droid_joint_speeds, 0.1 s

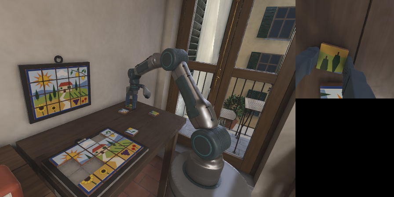R joints 23 38 81 0 64 -105, 599 -245 877, -4 1 -100, -99 13 5, 54. Torso joints 46. Base. Camera 27 610 1332, 44 -83 -35, -86 -50 10

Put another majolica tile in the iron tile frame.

[0.00, -0.11, -0.13, 0.00, 0.24, 0.00, 0.45, 0.000, 0.000, 0.000, 0.00]
